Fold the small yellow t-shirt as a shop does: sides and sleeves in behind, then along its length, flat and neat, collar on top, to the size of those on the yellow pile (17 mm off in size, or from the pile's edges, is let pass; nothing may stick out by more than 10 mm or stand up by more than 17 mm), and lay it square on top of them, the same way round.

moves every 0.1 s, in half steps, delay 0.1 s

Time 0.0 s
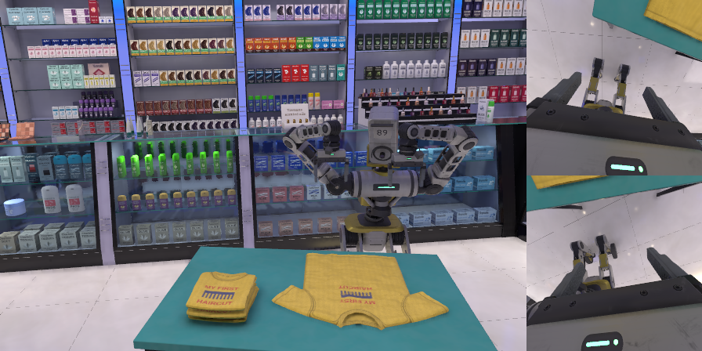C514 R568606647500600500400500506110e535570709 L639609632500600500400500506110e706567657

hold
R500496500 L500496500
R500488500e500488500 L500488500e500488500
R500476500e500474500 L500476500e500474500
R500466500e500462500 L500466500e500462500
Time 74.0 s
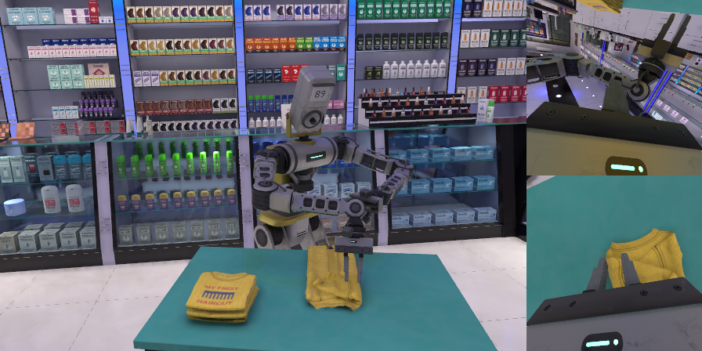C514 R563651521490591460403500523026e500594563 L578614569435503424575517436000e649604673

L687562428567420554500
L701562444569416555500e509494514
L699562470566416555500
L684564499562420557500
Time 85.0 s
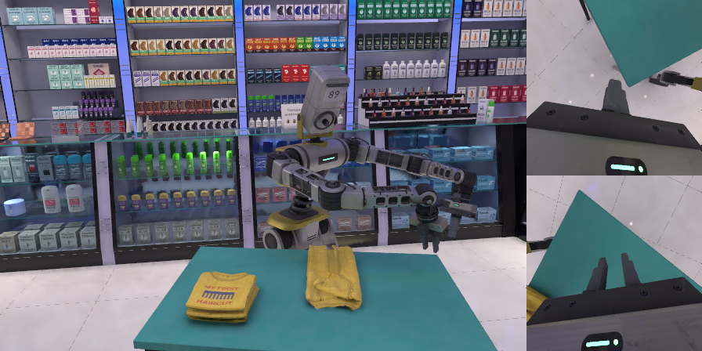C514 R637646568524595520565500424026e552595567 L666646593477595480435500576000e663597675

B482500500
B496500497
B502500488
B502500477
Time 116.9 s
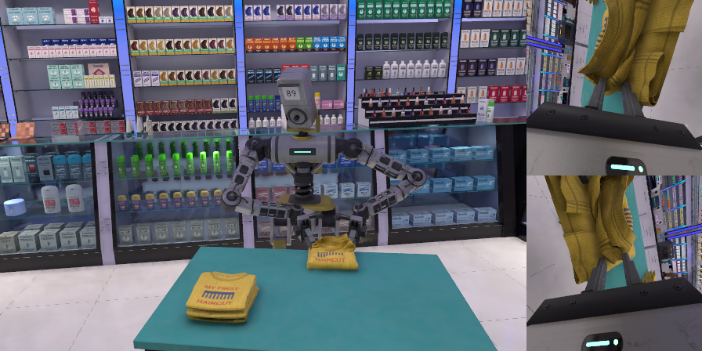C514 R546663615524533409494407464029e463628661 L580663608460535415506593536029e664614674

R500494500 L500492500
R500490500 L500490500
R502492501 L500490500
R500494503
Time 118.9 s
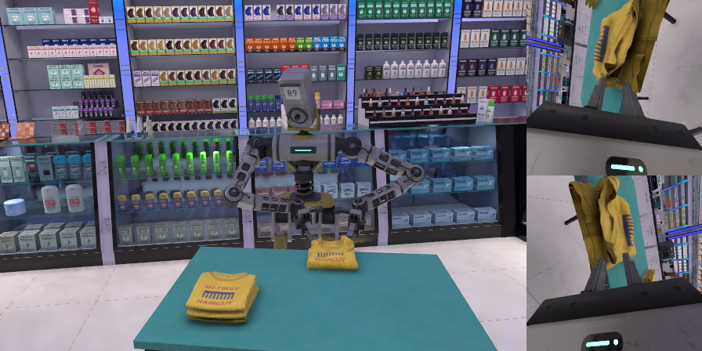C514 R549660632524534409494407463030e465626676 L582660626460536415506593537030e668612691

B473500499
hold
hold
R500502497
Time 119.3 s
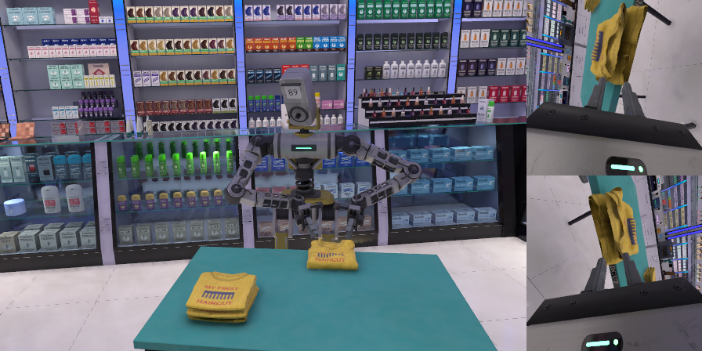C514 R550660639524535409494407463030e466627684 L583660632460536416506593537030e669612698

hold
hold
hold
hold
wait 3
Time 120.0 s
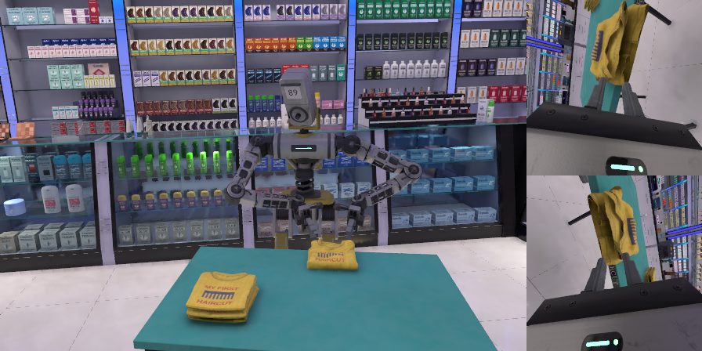C514 R550660639524535409494407463030e466627683 L583660632460536416506593537030e669612697

R502500497497500500540 L497500500497500500540
R506500495496502502540 L496502499494500501540
R510502493493502502540 L495506496492500501540
R513502490489502502522 L496510495489500502524
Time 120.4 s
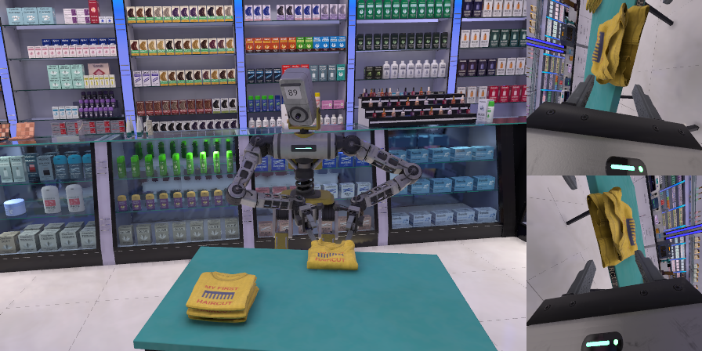C514 R550660638523533408495406465071e467627683 L583660632460533415505594534074e668613697

R510504490487502500500 L498512493489500502500
R504506491486504502500 L498514493489500502500
R502510491488504503500 L498516493488500503500
R499514492488504503500 L499516494486500502500
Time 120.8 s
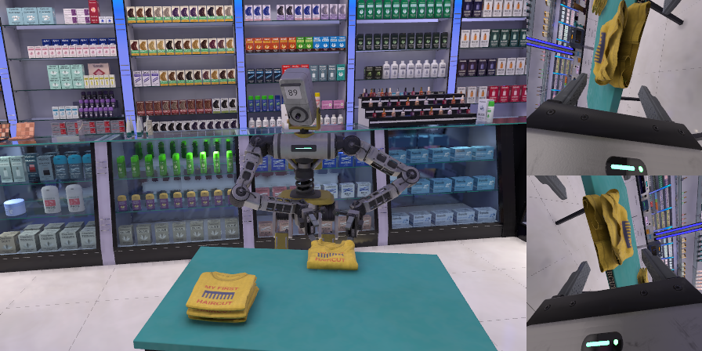C514 R552661636520524405495403475092e471629683 L582663630460525412504596526092e666617698

R498516493489502502500 L500514493486500502500
R498518493487502500500 L499512492489500502500
R499518492486504502500 L497510490489500502500
R500516490488504503500 L498506489486500502500
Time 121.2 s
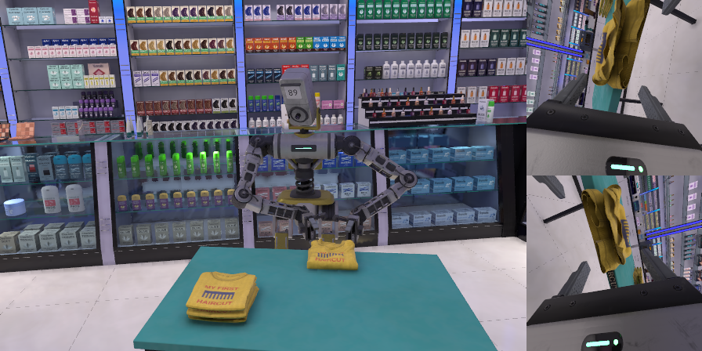C514 R552665634518515403496401484092e473632684 L582666629459516410503599517092e664621699

R500508490488502503500 L500504487486500502500
R497504488488502503500 L500502487489500502500
R496502485488502503500 L498502486489500502500
R498502483488504503500 L496500485486500502500
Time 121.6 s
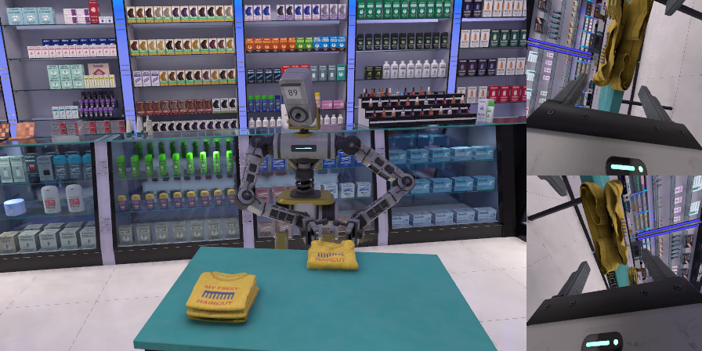C514 R551667632516506401498400493092e476634685 L581667626459507409501600507092e662625699

R498502483487504500500 L498500483486500502500
R498502483487502500500 L496500485488500503500
R498500483488502503500e515498494 L496500485489500502500
R498500483488504503500 L498500486487500500500
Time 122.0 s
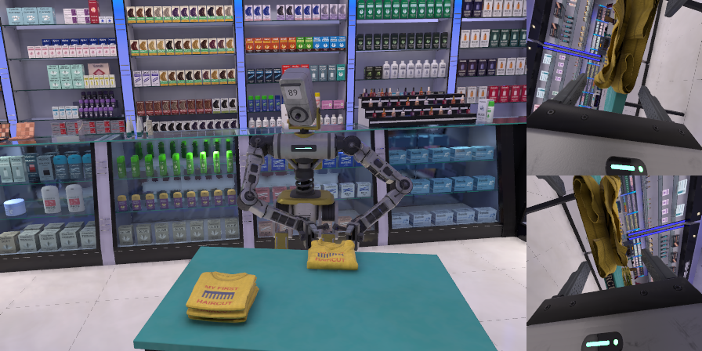C514 R551667628514497401499400503092e479635685 L581667623459497409499600497092e659628698

R498498483488504503500 L499500484486498502500
R496498485489502502500 L498498486488500503500
R497496488492502501500 L498498489492500501500
R499498492494502501500 L499498494494500501500
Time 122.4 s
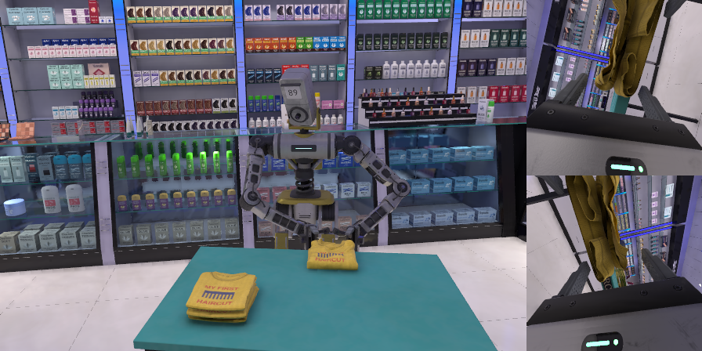C514 R550666624511488401501401512092e483635685 L580667620459488409498599488092e655631696

hold
hold
hold
R498498499502500501494 L500498497503500500494
R500494497503500500487 L500494497504500498487
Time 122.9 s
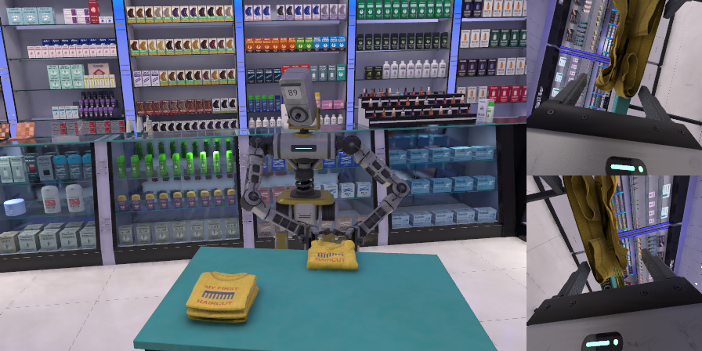C514 R550666624511487401502401514092e483635685 L580666619459487410498599486088e655631696

R500492497504500498500 L500492497504500498500
R500492497506500499493 L500492497506500499493
R498492496506500499500 L500492497
R500492497506500499493 L500492497504500501493
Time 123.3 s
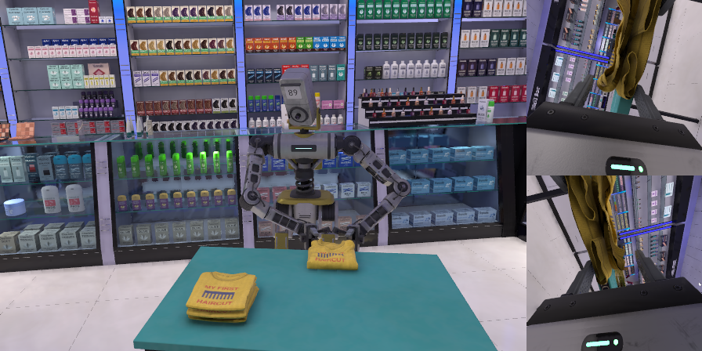C514 R550665623511489401501401511072e482634684 L580665619459490409499599490072e656630696

R500494497 L501492498506500499500
R501494498503500500493 L500492497506500499493
R500494497506500499500 L500496497506500499500
R500496497508500499492 L500498497508500499492
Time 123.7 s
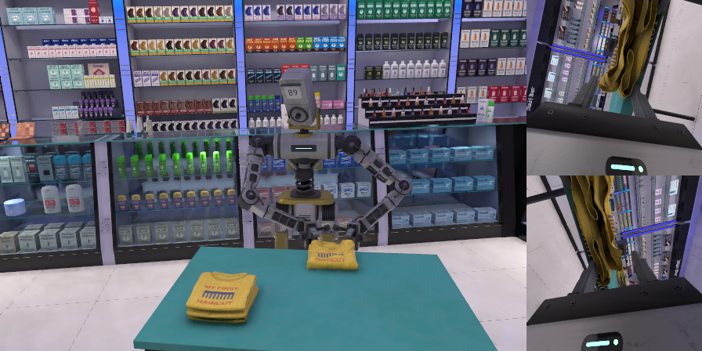C514 R550663623511492401501400508058e481633683 L580663618459493409499600493058e657629696

R500500497508500499500 L500500497507500498500
R500504497506500499492 L500502497506500499492
R498506499506500499500 L498506499504500501500
R498508499506500499492 L500508500503500500490
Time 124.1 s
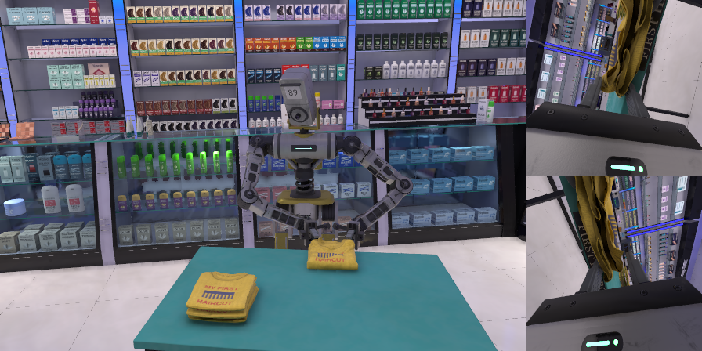C514 R550663622511498401500400502042e479632683 L580663617459499409500600499042e658628695

R500510500 L500510500503500500490
R500510500500500500490 L500510500503500500493
R502510501500500500492 L500510500
R500510500500500500493 L500510500500500500492
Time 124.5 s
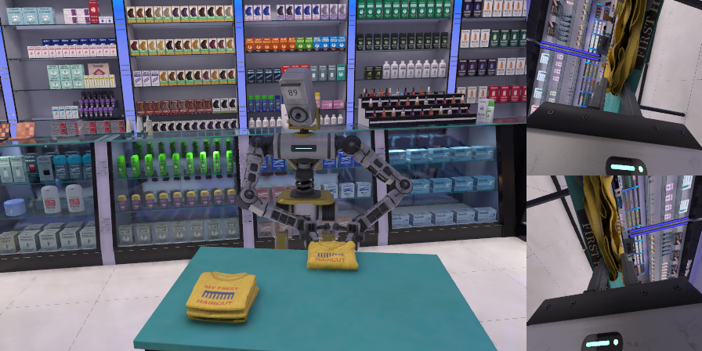C514 R550665622511500401500400500024e480633683 L580665617459500409500600500025e658628695

R500510500 L500510500
R500508500500500500491 L500510500500500500491
R500510500500500500491 L500510500500500500491
R500510500500500500495 L500510500
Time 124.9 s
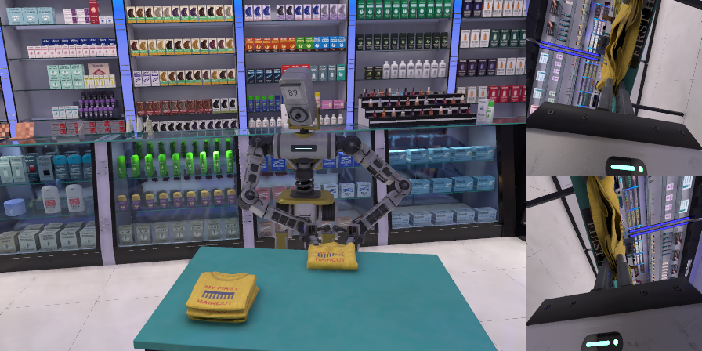C514 R550667622511500401500400500008e481634684 L580667617459500409500600500008e657629695

L500508500
R500504500
R500502500
hold
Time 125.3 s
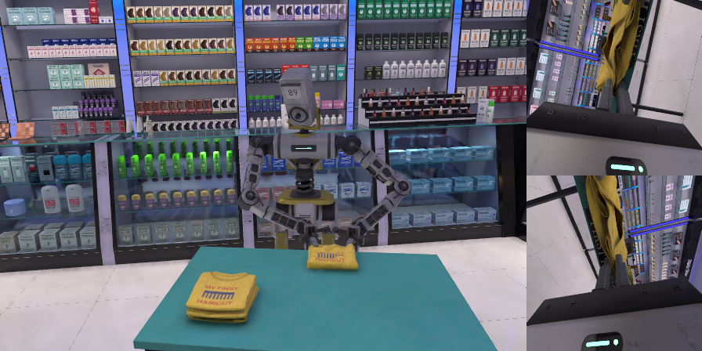C514 R550668622511500401500400500007e481634684 L580669617459500409500600500008e656630696

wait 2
R500498500 L500496500
R500494500503500500500 L500492500501500498500
R500488500e494488491 L501488498504500498500
R500480497506500499500 L501482498506500499500
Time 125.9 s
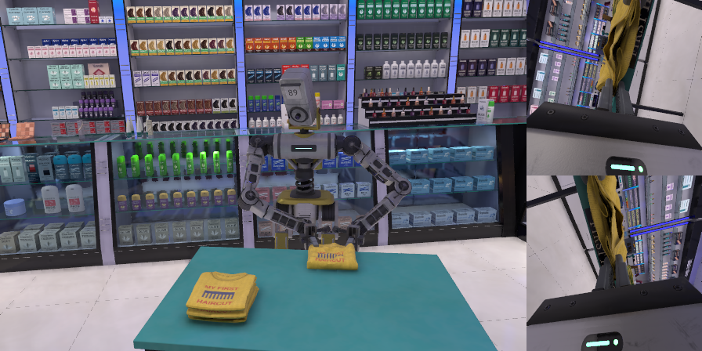C514 R550668622511501401499400499007e480633684 L580668617459501409501600501008e657629696

R500472497508500499500 L498474499507500500500
R498468496508500499500 L498468496508500499500
R499460492511500498500 L499460492511500498500
R498456489511500498500 L501456488511500498500
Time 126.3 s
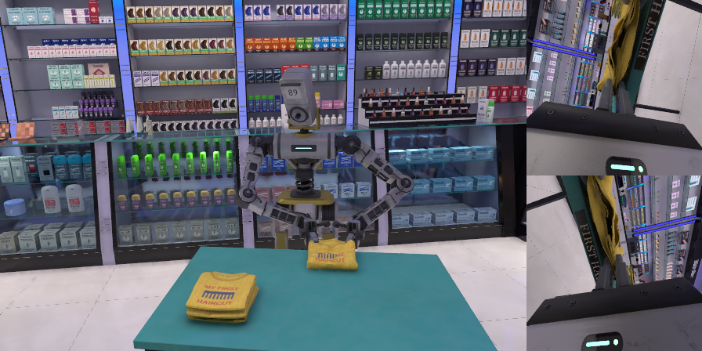C514 R550662621511506401499400494007e477630681 L580662617459507409501600507008e660624695

R498454486512500497500 L498454486512500497500
R497456480514500498500 L497454480514500498500
R495454476514500498500e486466479 L495454476514500498500
R497456475514500498500 L495456474514500498500
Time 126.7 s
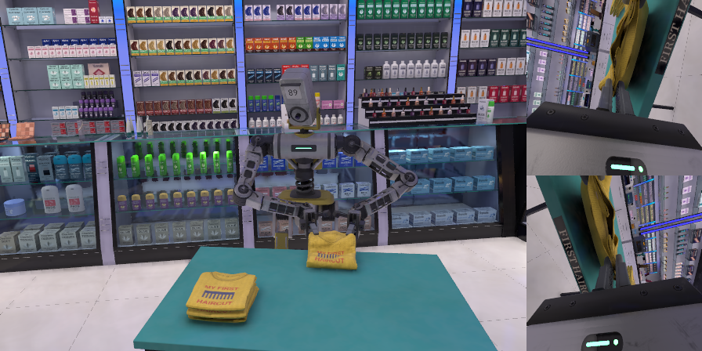C514 R549653618511515402497401485007e474626679 L580653614460515410503599515008e663620693

R497456475514500498500 L498458473514500498500
R495458474514500498500 L498460473513500500500
R495460471512500497500 L496462472514500498500
R494464468512500497500 L494462468514500498500
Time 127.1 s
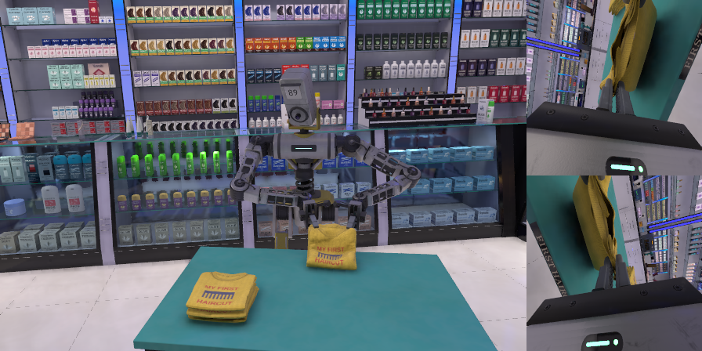C514 R548643612511526404496404474007e471617675 L579643607460525412504596526008e664612686

R495466466514500498500 L494464465514500498500
R495464464513500500500 L494466465514500498500e492466464
R495464464513500500500 L495466464514500498500e491468466
R494466465514500498500 L497466465514498498500e489472469
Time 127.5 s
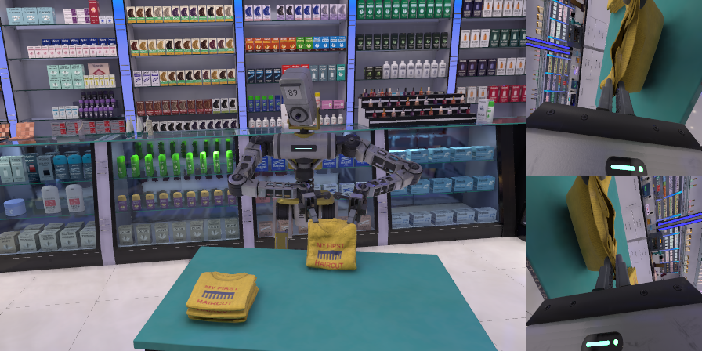C514 R547636606512533406495406466007e470612672 L577636601460534415506594535008e663607681

R495464466514500498500 L494464468514500498500
R496460469514500498500 L496462469514500498500
R496460472514500498500 L496462472514500498500
R495458474514500498500 L498460473514500498500
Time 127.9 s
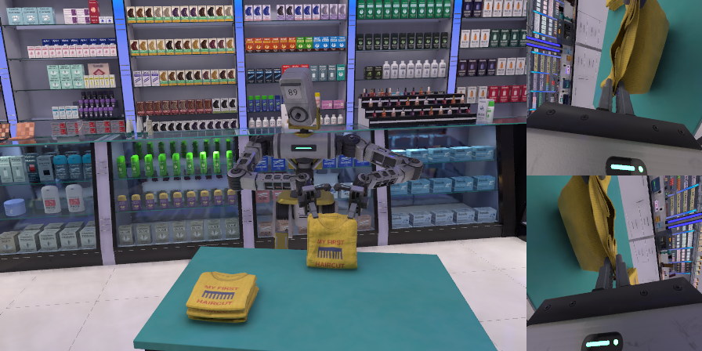C514 R546627598512544411493411455007e471603669 L576627593461544419507589545008e660600673

R495456476512500497500e502458487 L497456475514500498500
R497454478512500497500 L496454479514500498500
R498454483514500498500 L496454485512500497500
R497452490514500498500 L498452489511500498500
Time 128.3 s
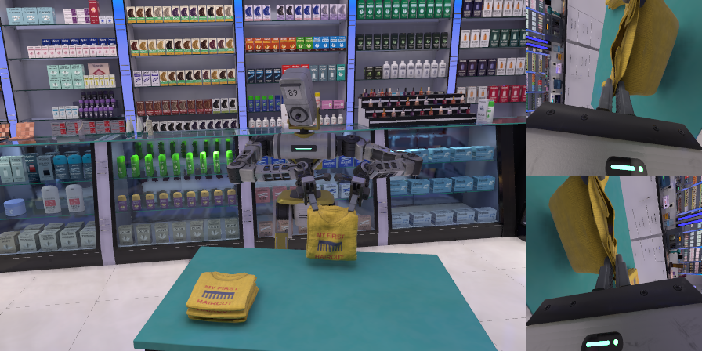C514 R545619593513551415492415448007e471597667 L576619588462552423509584553008e657595669

R499452494514500498500 L498452493513500500500
R500454497514500498500 L500454497514500498500
R500458497511500498500 L500458497511500498500
R498464499508500499500 L498462499508500499500
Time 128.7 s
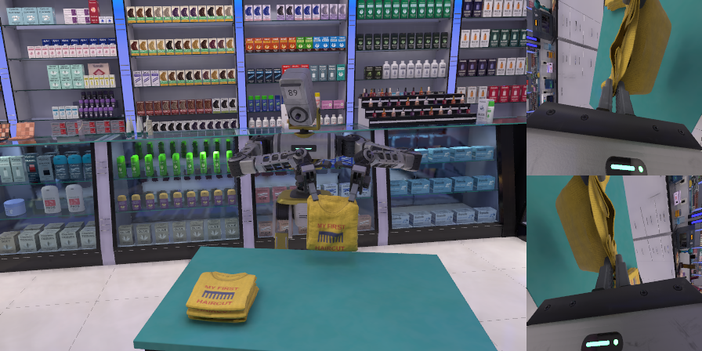C514 R545609592514559421491421439007e473590665 L575609587463559429510579561008e655590665

R500470500508500499500 L500470500508500499500
R500478500 L500478500507500498500
R501484498504500498500 L501484498
R498492499 L500492500503500500500
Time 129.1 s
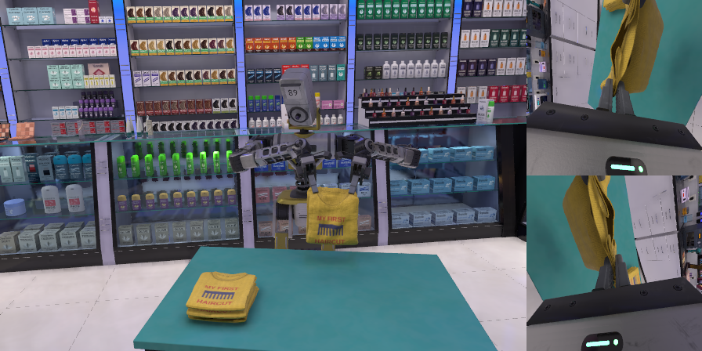C514 R545602591515564424490425435007e475585664 L575602587463564433511575566008e652586663

R498496499 L500496500
R500498500
hold
hold
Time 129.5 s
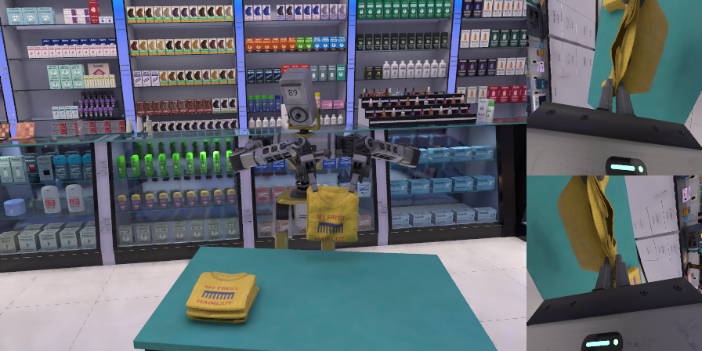C514 R545601591515564425489425434007e475585664 L575601587463565433511574566008e652585663

hold
R500500500502500501500
hold
hold
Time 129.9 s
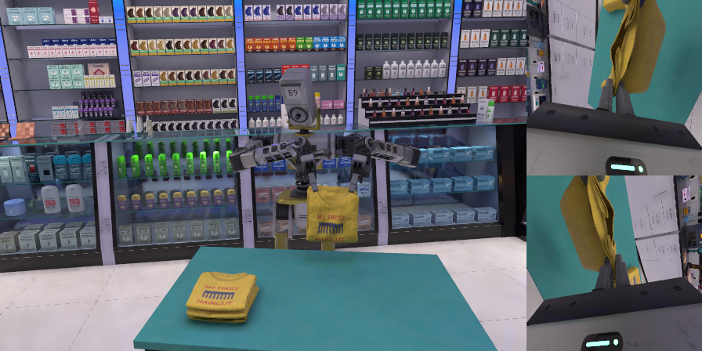C514 R545601591515565425490426434007e475585664 L575601586463565433511574566008e652585663

hold
hold
hold
hold
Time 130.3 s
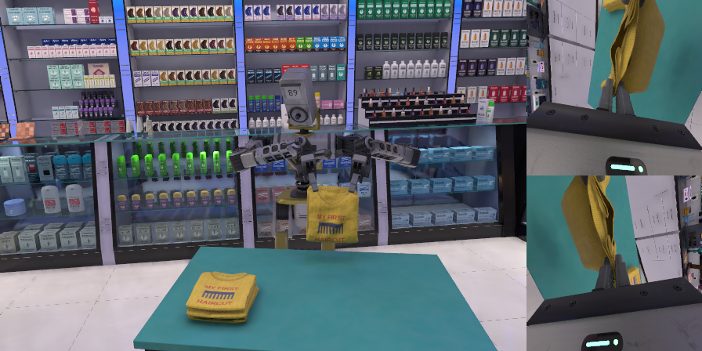C514 R545601591515565425490426434007e475585664 L575601586463565433511574566008e652585663

hold
hold
hold
hold
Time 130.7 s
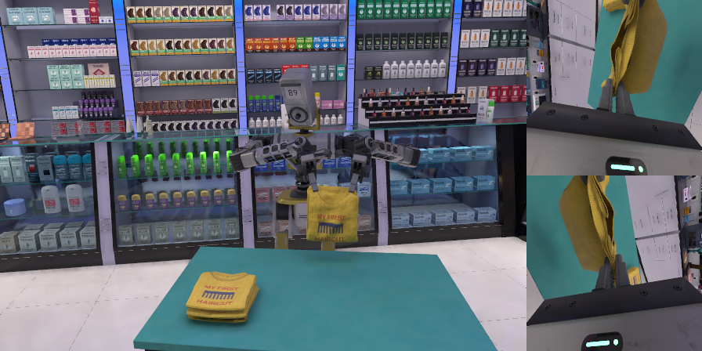C514 R545601591515565425490426434007e475585664 L575601586463565433511574566008e652585663

hold
hold
hold
hold
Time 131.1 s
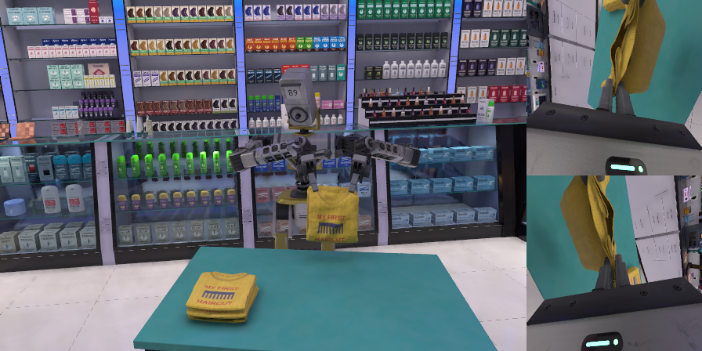C514 R545601591515565425490426434007e475585664 L575601586463565433511574566008e652585663

hold
hold
hold
hold
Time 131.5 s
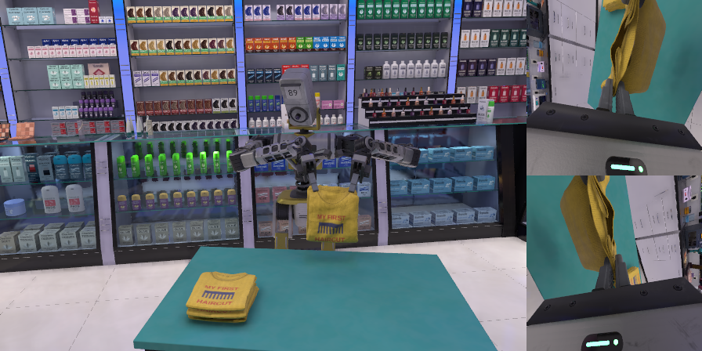C514 R545601591515565425490426434007e475585664 L575601586463565433511574566008e652585663

hold
hold
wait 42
B501500497
B501500490
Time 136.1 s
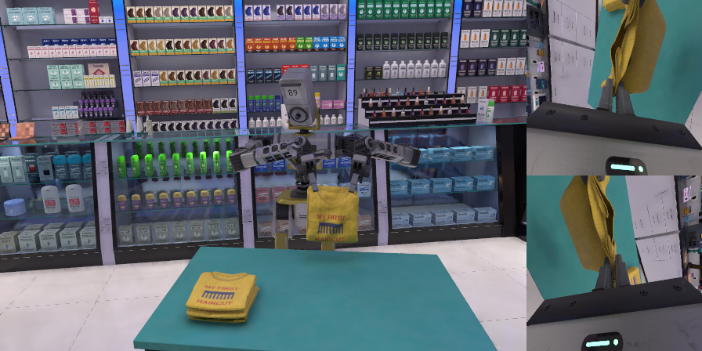C514 R545601591515565425490426434007e475585664 L575601586463565433511574566008e652585662

B502500478
R497500500 L498498499 B503500466
L496500499 B504500455
R496500499 B505500446
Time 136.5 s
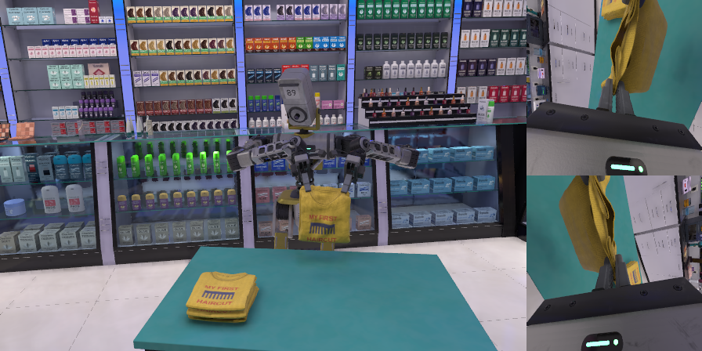C514 R536601591510565424486426435007e471585668 L566601584459565436515574565008e647585656

R497500500 L497500500 B506500438
B506499431
B507499426
R499500502 B507499422
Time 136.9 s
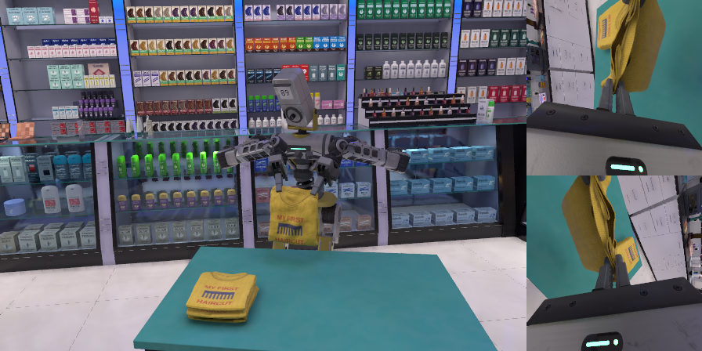C514 R509601594496565424474426438007e458585681 L537601582448565444526574562008e630585637

R499500502500502500500 B507500421
B507500421
B507500424
B506499428
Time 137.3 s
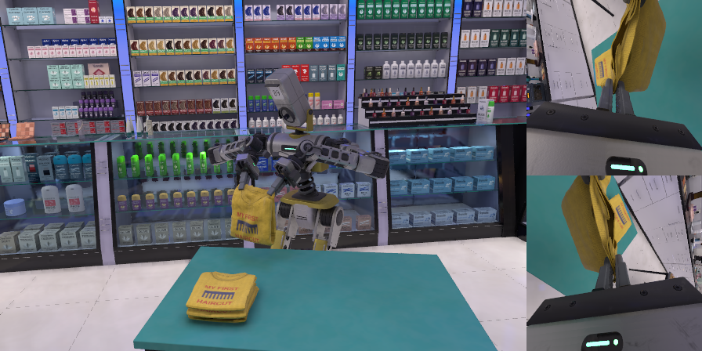C514 R471601607476565428459426447007e444585707 L495601588436565459542574553007e596585615

B506499433
B505500440
R501500498 B505500449
B504500460
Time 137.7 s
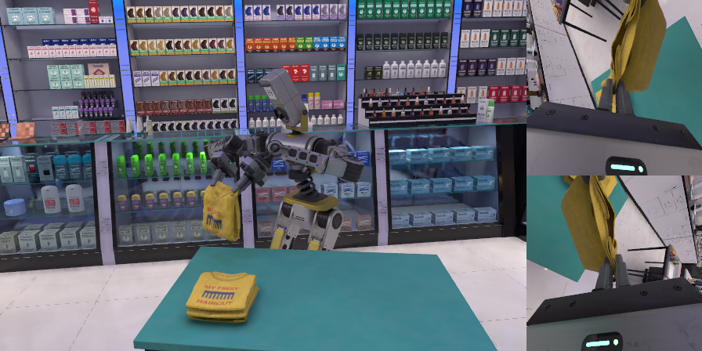C514 R448601621464565433450426455007e440585721 L469601598430565471550574545007e576585609

L503500500 B503500471
B501500482
R503498500 B501500493
R504498498 L502498497 B508500499
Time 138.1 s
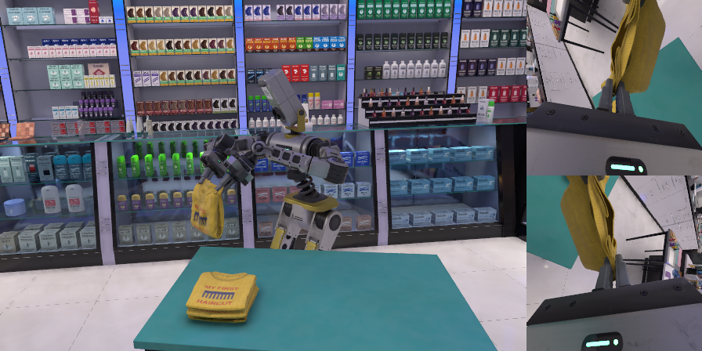C514 R437601630458565437446426460007e438585731 L455601605427565478554574540007e564585605

L502500497 B521500501
B535500500
B547500500
B556500500
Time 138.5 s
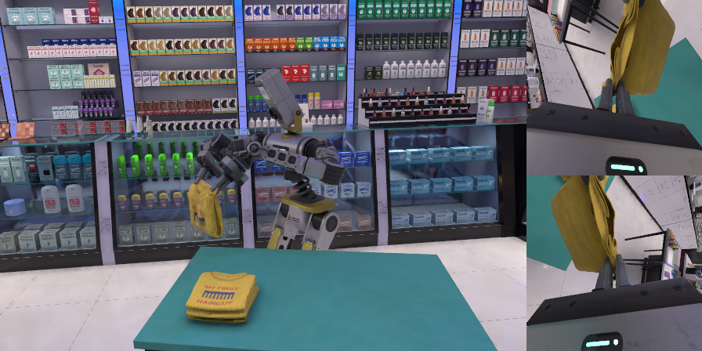C514 R429600623457565437446426460007e428585722 L448601599427565478554574540007e554586597

R498502499 B561500500
B563500500
B561500500
B555500500
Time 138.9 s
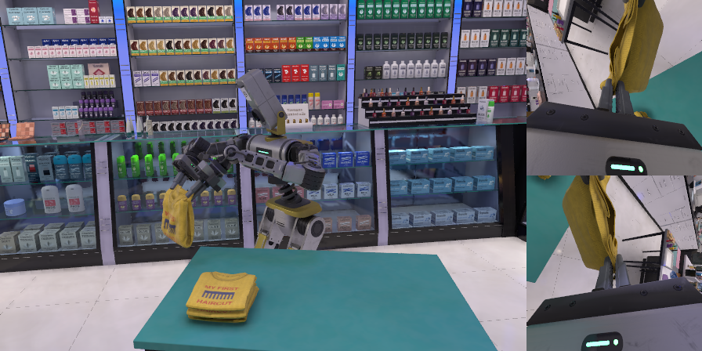C514 R411601609458565437446426460007e412585710 L429601585427565478554574540007e538586585

B547500500
B536500500
B523500500
B509500500
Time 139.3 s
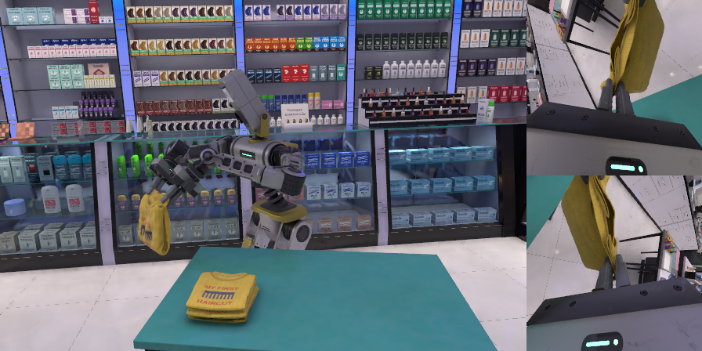C514 R394601597458565437446426460007e395585698 L412601572427565478554574540007e521585573

B501500506
B500500516
B502500528
R500502497500498500500 B504500540
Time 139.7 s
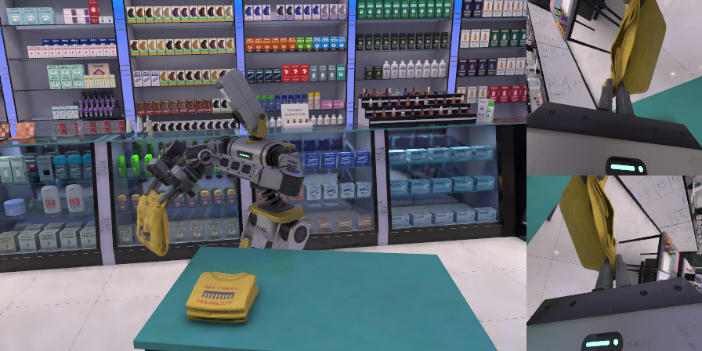C514 R394601593459565436447426459007e393585694 L413601569428565476553574541007e521585572

R501500498 L501500498 B505500551
R503498500 B506500559
L504500498500498500500 B507500566
R501500498 B507500573
